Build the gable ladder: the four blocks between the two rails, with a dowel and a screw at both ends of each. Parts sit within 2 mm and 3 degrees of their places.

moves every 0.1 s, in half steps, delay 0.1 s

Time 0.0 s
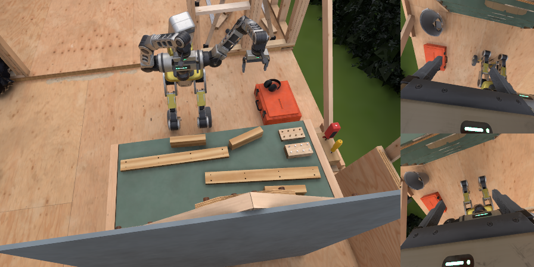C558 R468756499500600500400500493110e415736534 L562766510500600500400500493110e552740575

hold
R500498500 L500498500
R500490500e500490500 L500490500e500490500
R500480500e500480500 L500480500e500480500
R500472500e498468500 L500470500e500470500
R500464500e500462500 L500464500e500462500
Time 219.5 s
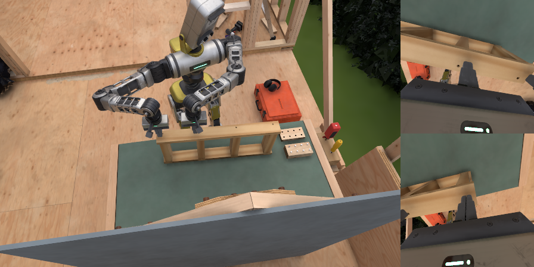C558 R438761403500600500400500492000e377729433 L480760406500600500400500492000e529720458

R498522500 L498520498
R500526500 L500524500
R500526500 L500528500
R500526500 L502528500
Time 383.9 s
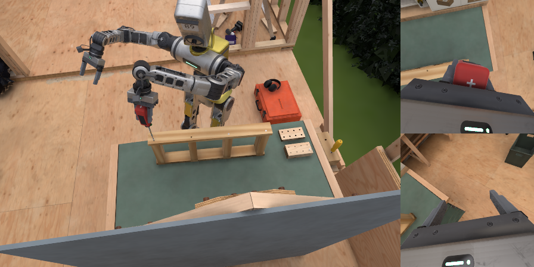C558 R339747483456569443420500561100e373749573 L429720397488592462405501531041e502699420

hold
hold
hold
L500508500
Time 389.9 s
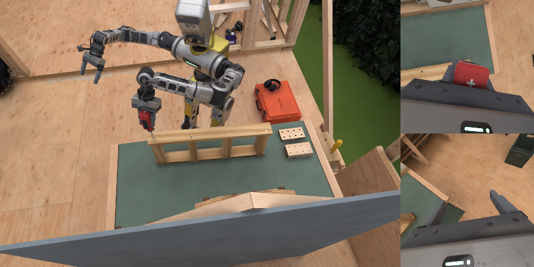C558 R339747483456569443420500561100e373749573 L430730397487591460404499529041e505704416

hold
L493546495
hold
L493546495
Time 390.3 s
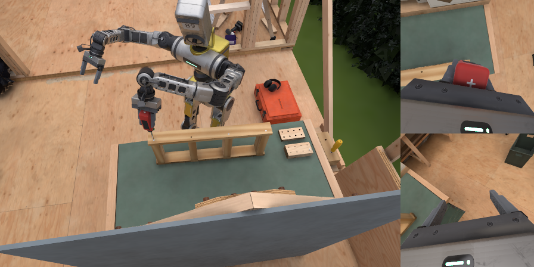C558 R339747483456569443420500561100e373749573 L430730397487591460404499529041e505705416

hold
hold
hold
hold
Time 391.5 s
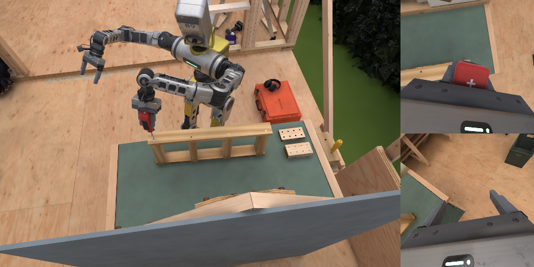C558 R339747483456569443420500561100e373749573 L430731397487591460404499529041e505705416

hold
hold
L495530495
L495518495
L495494495e497492506
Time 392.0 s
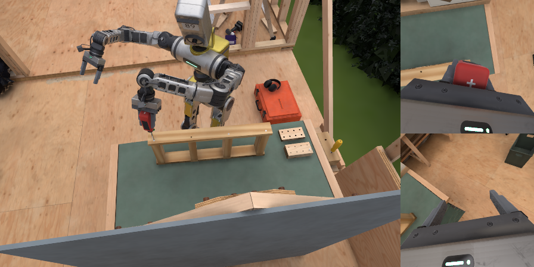C558 R339747483456569443420500561100e373749573 L430731397488591460404499529041e505705416

L496472499e494482513
L498460500
L501464504
L500482502
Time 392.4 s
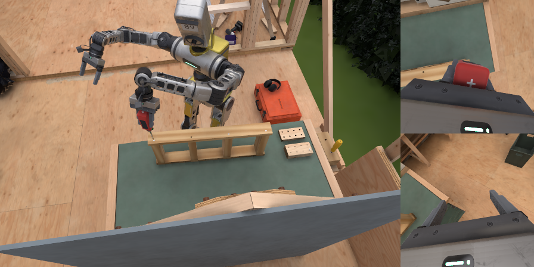C558 R339747483456569443420500561100e373749573 L429727397488592463405500531041e503702418

hold
hold
hold
B500500501
B500500506
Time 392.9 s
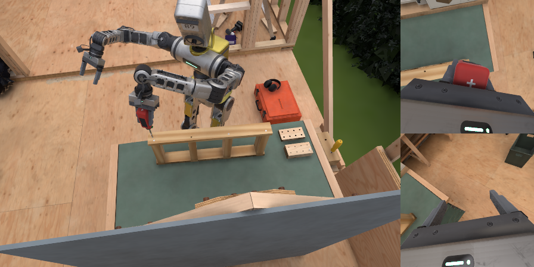C558 R339747483456569443420500561100e373749573 L429725397488592462405500531041e503701418

B500500517
B500500530
R502500498 L504500497 B500500542
B500500552
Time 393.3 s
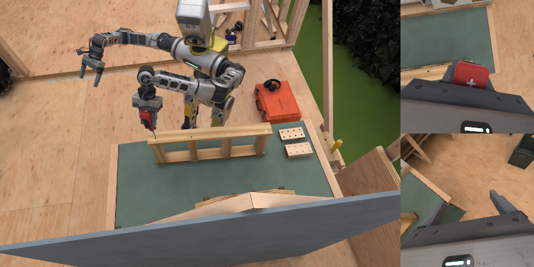C558 R340747476459569441418500557100e370749568 L435725394490592462404500527041e508701419

R502500498 L504498499 B500500561
R502500498 B500500568
B500500573
B500500577
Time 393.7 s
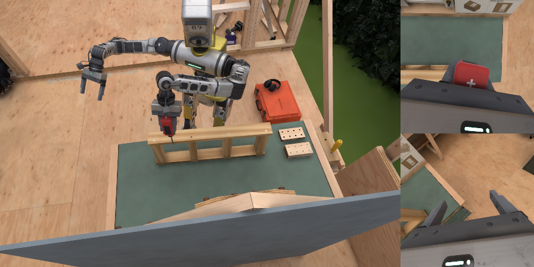C558 R353747446472569434408500539100e363749538 L462725385497592460400500507041e531702425

R500500500 B500500579
B500500578
B500500576
B500500571
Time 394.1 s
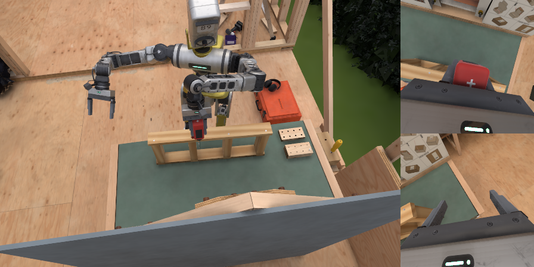C558 R374747415488570429401500517100e362750507 L494725381506592461401500484041e552702436

B500500564
B500500556
R498500502 B500500546
B500500535
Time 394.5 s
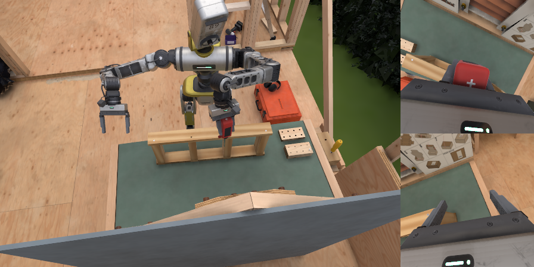C558 R395747395501570428400500499100e366750485 L520725384513592463406500466041e565702448

R498500502 L498498500 B500500523
R498500502 L496498501 B500500511
R496500503
hold
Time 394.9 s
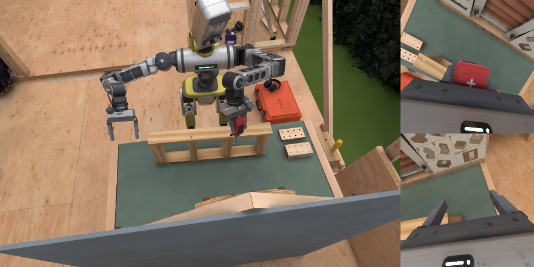C558 R402747390505569428400500493100e368749480 L527725386516592464408500460041e568702451

hold
L500498500
hold
hold
L510502503500504500500
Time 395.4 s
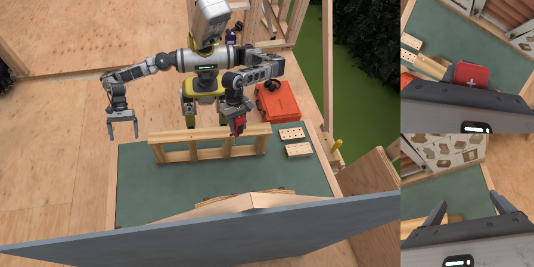C558 R402747390505569428400500493100e368749481 L527725386516592464408500460041e568702451

L525510505500508500500
L550520509500514500500
L569530515500522500500
L583536517500526500500
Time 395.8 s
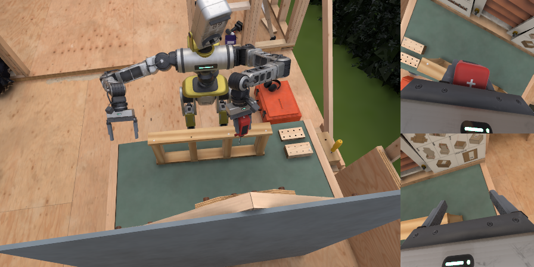C558 R402747390505569428400500493100e368749481 L534728387513592462405500468041e574704452

L591540517500530500500
L596542519502530500500e592542550
L596542521502530500500e584540555
L594542521500530500500e577544558
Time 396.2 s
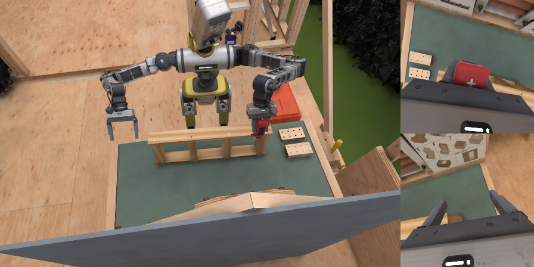C558 R402747390505569428400500493100e368749481 L554737391504592461401500489041e595712460

L594542519500532500500e567546557
L594542519500532500500e556544557
L594542519500530500500e548540558
L594542521500530500500e543536561
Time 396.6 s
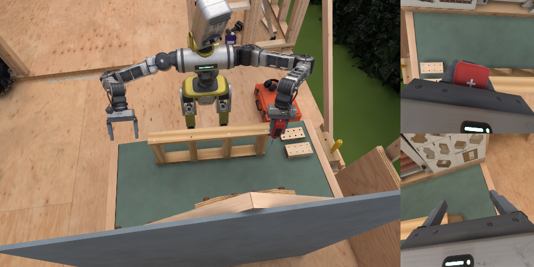C558 R402747390505569428400500493100e368749481 L576748395494592461401500515041e612724475

L596540521500530500500
L594542519500530498500
L594542519500530498500
L594542519500532500500
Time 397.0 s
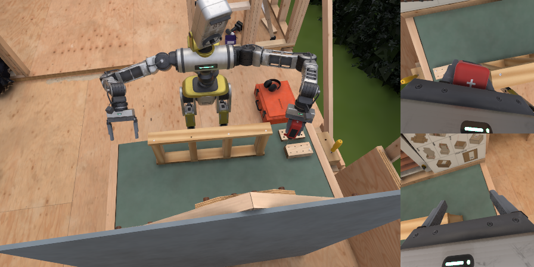C558 R402747390505569428400500493100e368749481 L596757399486592463407500536041e618731486

L596540521500532500500
L596542521500532498500
L594542521500530498500
L586538520500528498500
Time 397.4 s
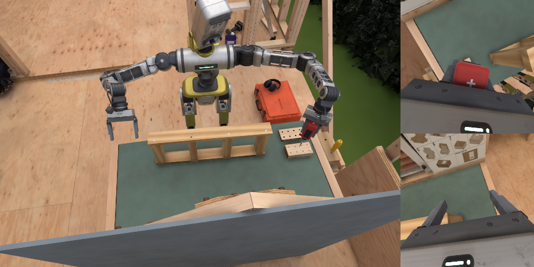C558 R402747390505569428400500493100e368749481 L614765403478592467416500554041e620734490

L577532517500526498500
L556524512500520498500
L533514507500512500500
L513504504
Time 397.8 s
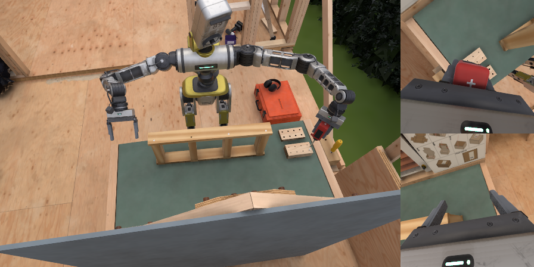C558 R402747390505569428400500493100e368749481 L629772406473592470426500568041e620736489

L504500501
hold
hold
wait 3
L498496500
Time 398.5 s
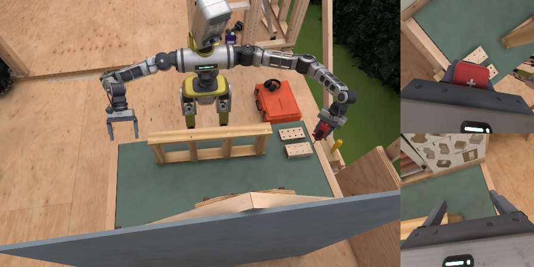C558 R402747390505569428400500493100e368749481 L630773406473592471427500568041e620736489

hold
hold
hold
L500508500
L502520500e500498502
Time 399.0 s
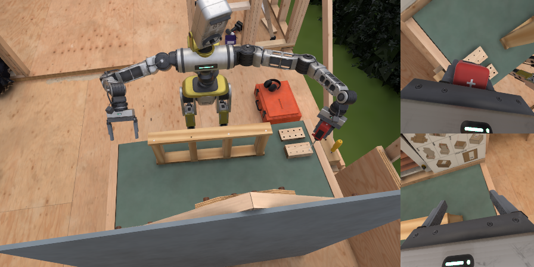C558 R402747390505569428400500493100e368749481 L630773406473592471427500568041e620737489

L502524500
L502522500
L500520500
L500516500
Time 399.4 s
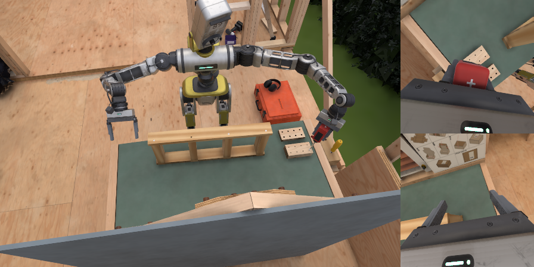C558 R402747390505569428400500493100e368749481 L630778406473592471427500568041e620737489

L500508500
hold
L500502500
L500494500
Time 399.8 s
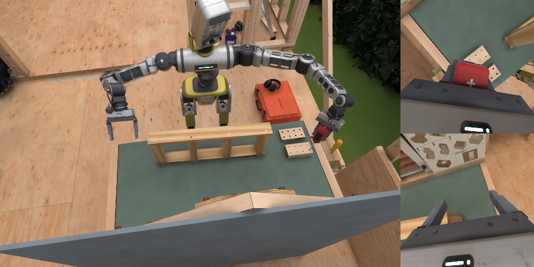C558 R402747391505569428400500493100e368749481 L630778406473592470427500568041e620737489

L500486500
L498474500
L498456500
L500442500
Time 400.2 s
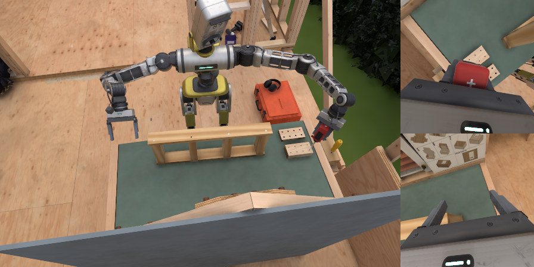C558 R402747390505569428400500493100e368749481 L630775406473592471427500568041e620737489

L500446500
L500460500
L500478500
hold
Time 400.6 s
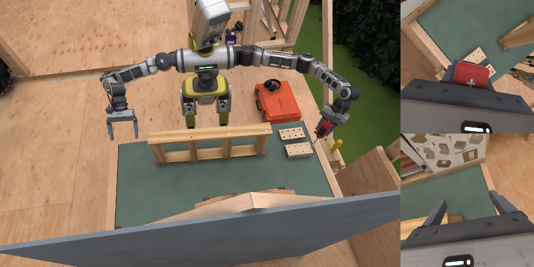C558 R402747390505569428400500493100e368749481 L630766406473592471427500568041e619734487

hold
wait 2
L489496495
L474490487
L452480472
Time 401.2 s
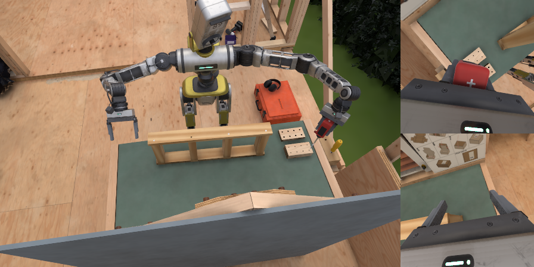C558 R402747390505569428400500493100e368749481 L630765406473592471427500568041e619734487

L432474461
L415468453e485482464
L408466450e480478458
L406464449e476478455
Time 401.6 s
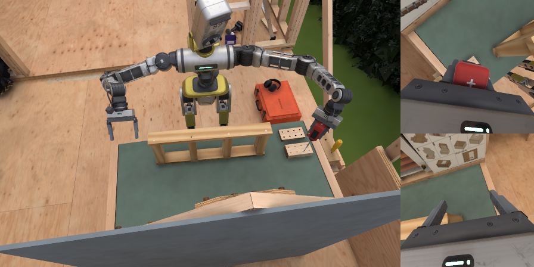C558 R402747390505569428400500493100e368749481 L616761398473592471427500568041e617732482

L406468449e471480450
L408466448e464478448
L408466448e458476445
L406464449
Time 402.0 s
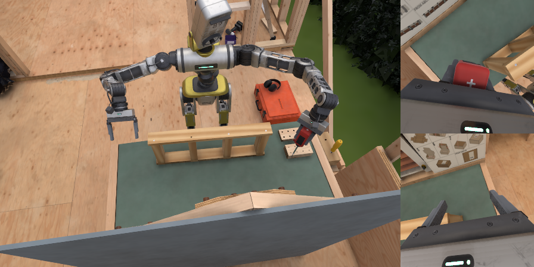C558 R402747390505569428400500493100e368749481 L596754387473592471427500568041e610727471

L406464449
L406466451
L405466455
L402464461
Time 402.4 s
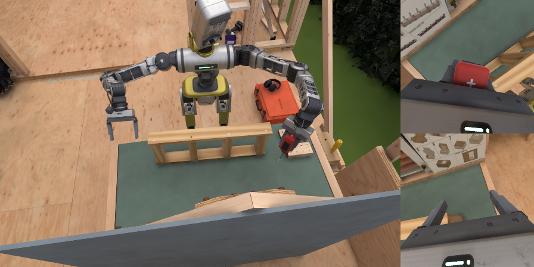C558 R402747390505569428400500493100e368749481 L576747376473592471427500568041e599722459

L399462470e432468459
L397462482e440468472
L396462494e447472479
L396462508e453474482
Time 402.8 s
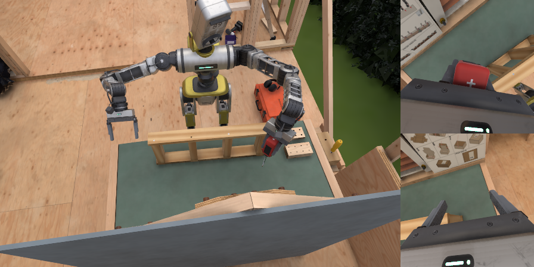C558 R402747390505569428400500493100e368749481 L555740370473592471427500568041e585717451

L398464518500502500500e460476491
L399464530
L400466538
L401466544
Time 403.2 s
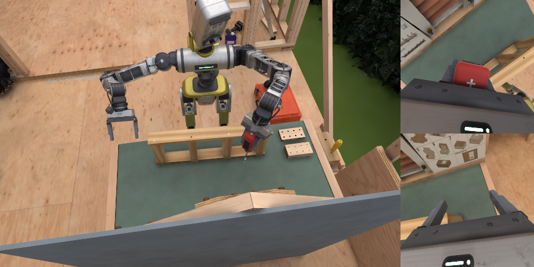C558 R402747390505569428400500493100e368749481 L533732373473592471427500568041e576711448

L403466546
L403466546
L403466546e452468503
L403466546e446466506
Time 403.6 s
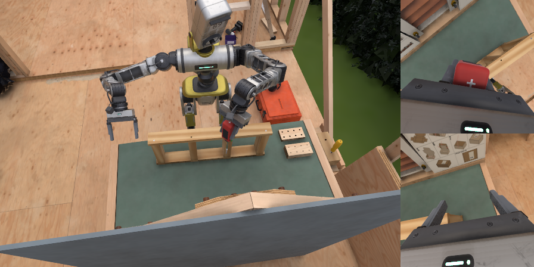C558 R402747390505569428400500493100e368749481 L512725382473592471427500568041e568707448

L403466546e440470504
L403466544e434472505
L405466544e429472510
L411468543e429476512
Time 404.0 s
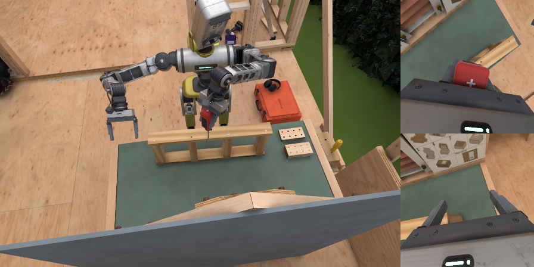C558 R402747390505569428400500493100e368749481 L491719392473592471427500568041e556700449

L420472537e433480513
L443480526
L464488517
L485492508
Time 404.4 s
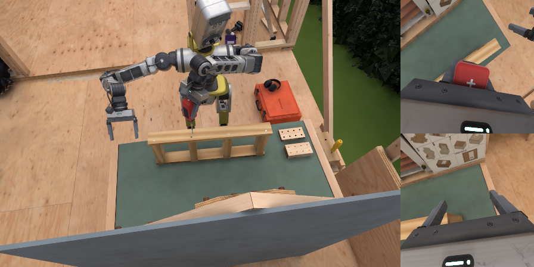C558 R402747390505569428400500493100e368749481 L474713400473592471427500568041e542696452

hold
hold
hold
hold
hold
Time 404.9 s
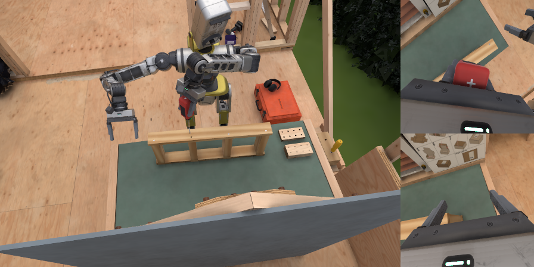C558 R402747390505569428400500493100e368749481 L473713401473592471427500569041e540696452

hold
L502500500
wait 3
L500506502
L502516502
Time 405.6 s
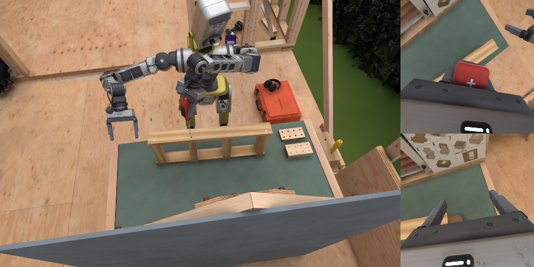C558 R402747390505569428400500493100e368749481 L473713401473592471427500569041e541696452

L504526501
L505528503
L502526502
L500522502
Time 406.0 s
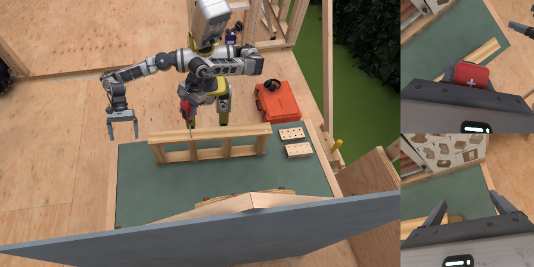C558 R402747390505569428400500493100e368749481 L473719401473592471427500569041e545699450

L500518502
L500516500
hold
hold
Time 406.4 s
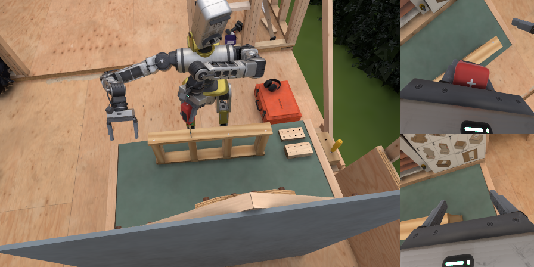C558 R402747390505569428400500493100e368749481 L473723401473592471427500569041e547700449

hold
hold
L500498502
L500504502
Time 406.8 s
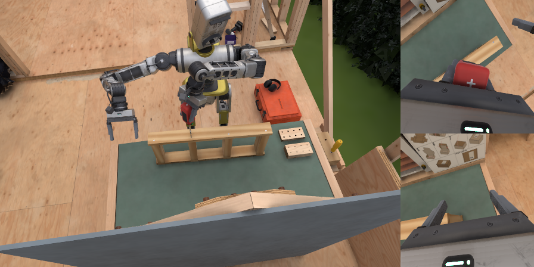C558 R402747390505569428400500493100e368749481 L473723401473592471427500569041e547700449

L502512502
L502520500
L500524500e510504499
L500524500
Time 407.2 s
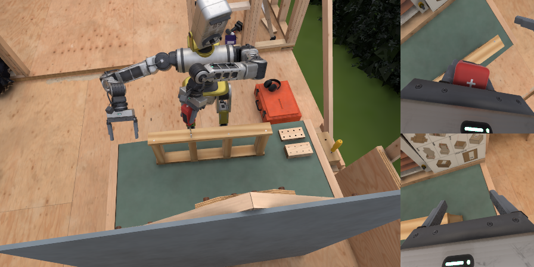C558 R402747390505569428400500493100e368749481 L473726401473592471427500568041e548701448

L500534502
L500540498
L499544496
hold
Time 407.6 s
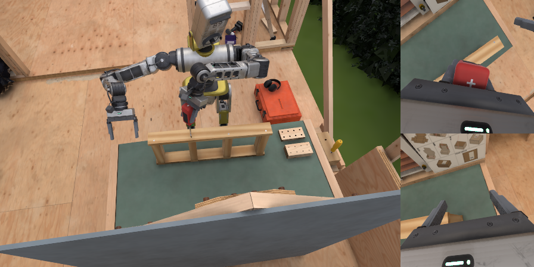C558 R402747391505569428400500493100e368749481 L474726402471590468427500568041e550701448

L497546494
L495546495
hold
L495546495
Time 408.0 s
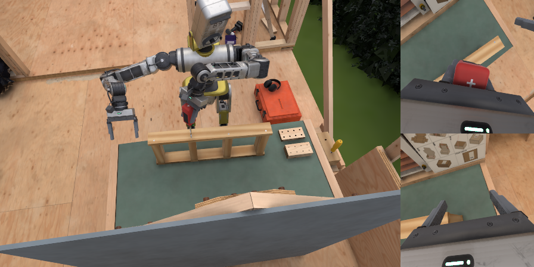C558 R402747391505569428400500493100e368749481 L474726402471590468427501568041e550701448

L495546495
hold
L495546495
hold
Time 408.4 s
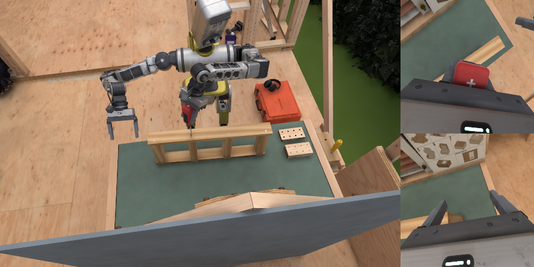C558 R402747391505569428400500493100e368749481 L474726402472591468426501568041e550701448

L495546495
hold
L495546495
hold
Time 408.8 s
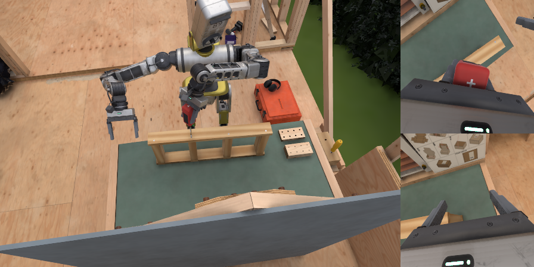C558 R402747391505569428400500493100e368749481 L474727402472591468426501568041e550701448

L495546495
hold
L495546495
hold
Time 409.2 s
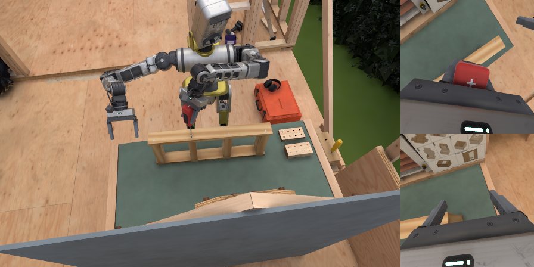C558 R402747391505569428400500493100e368749481 L474727402472591468426501568041e551702448

L495546495
hold
L495546495
hold
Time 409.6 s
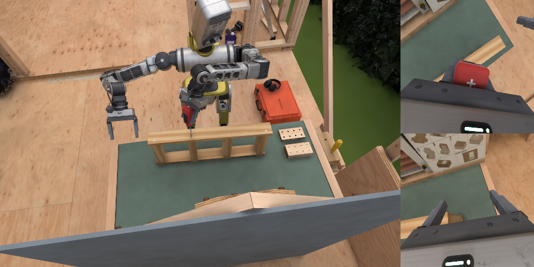C558 R402747391505569428400500493100e368749481 L474728402472591468426501567041e551702448

L495546495
hold
L495546495
hold
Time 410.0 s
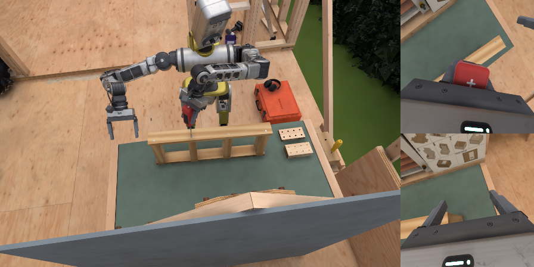C558 R402746391505569428400500493100e368749481 L474728402472591468426501567041e551702448

L495546495
hold
L495546495
hold
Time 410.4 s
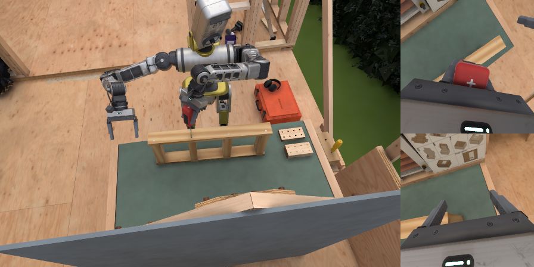C558 R402746391505569428400500493100e368749481 L474728402472591468426501567041e551702448

L495546497
hold
L495546495
L495546495
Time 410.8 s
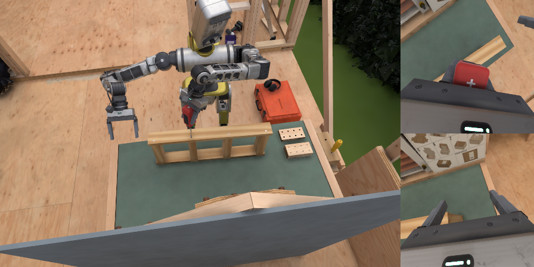C558 R402746391505569428400500493100e368749481 L474729402472590468426501567041e551702448

hold
L495546497
L495546495
L495546495
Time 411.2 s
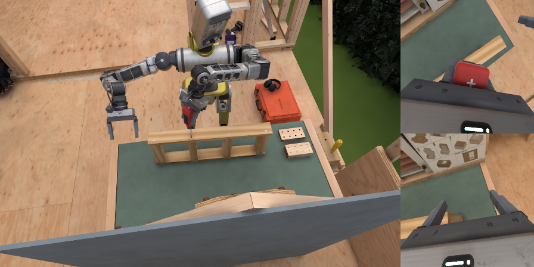C558 R402746391505569428400500493100e368749481 L474729402472590468426501567041e551702447

L495546495
L494548497
hold
hold
